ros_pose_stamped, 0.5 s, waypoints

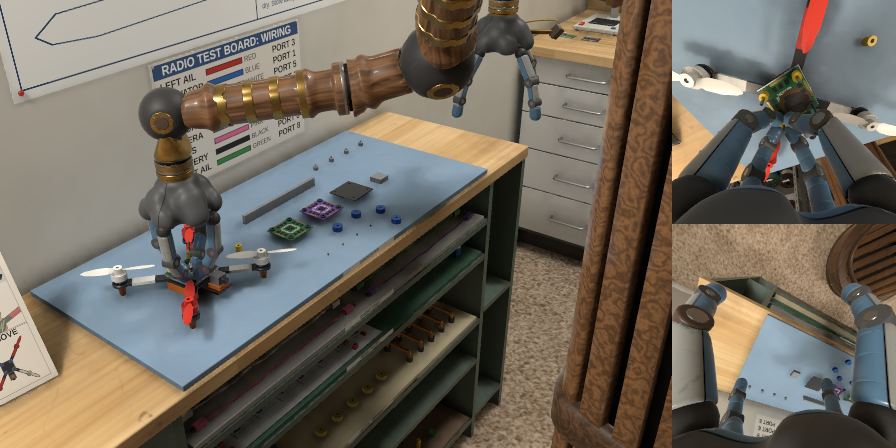R 602 -353 1061, 0 0 -100, 0 100 0, 195, tips 0 -110 179, 109 0 179, 0 109 179, -109 0 179. L 570 384 929, 0 0 -100, 60 -80 0, 6, tips 0 12 179, 13 0 178, 0 -13 179, -12 0 179. Base. Camera -449 736 1598, 73 -47 -49, -55 -83 -3
right_pose: {position: {x: 0.6021, y: -0.3534, z: 1.0607}, orientation: {x: 0.000, y: -1.000, z: -0.001, w: 0.001}}
right_gripper: {position: 0.1954}
right_thumb: {thumb_x: 0.0000, thumb_y: -0.1096, thumb_z: 0.1789}
right_index: {index_x: 0.1094, index_y: 0.0000, index_z: 0.1790}
right_middle: {middle_x: 0.0000, middle_y: 0.1094, middle_z: 0.1790}
right_ring: {ring_x: -0.1094, ring_y: 0.0000, ring_z: 0.1790}
left_pose: {position: {x: 0.5704, y: 0.3836, z: 0.9290}, orientation: {x: 0.950, y: 0.314, z: 0.000, w: 0.002}}
left_gripper: {position: 0.0060}
left_thumb: {thumb_x: 0.0000, thumb_y: 0.0123, thumb_z: 0.1787}
left_index: {index_x: 0.0132, index_y: -0.0002, index_z: 0.1785}
left_middle: {middle_x: 0.0002, middle_y: -0.0133, middle_z: 0.1790}
left_ring: {ring_x: -0.0125, ring_y: 0.0000, ring_z: 0.1786}
base: {forward: 0.0000, left: 0.0000, turn_left: 0.000}

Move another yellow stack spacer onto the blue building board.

right_pose: {position: {x: 0.6020, y: -0.3535, z: 1.0608}, orientation: {x: 0.000, y: -1.000, z: 0.000, w: 0.001}}
left_pose: {position: {x: 0.5704, y: 0.3838, z: 0.9354}, orientation: {x: 0.950, y: 0.313, z: 0.000, w: 0.002}}
left_gripper: {position: 0.0000}
left_thumb: {thumb_x: 0.0000, thumb_y: 0.0037, thumb_z: 0.1738}
left_index: {index_x: 0.0012, index_y: -0.0002, index_z: 0.1724}
left_middle: {middle_x: 0.0002, middle_y: -0.0002, middle_z: 0.1716}
left_ring: {ring_x: -0.0010, ring_y: 0.0001, ring_z: 0.1718}
base: {forward: -0.0001, left: 0.0001, turn_left: 0.000}
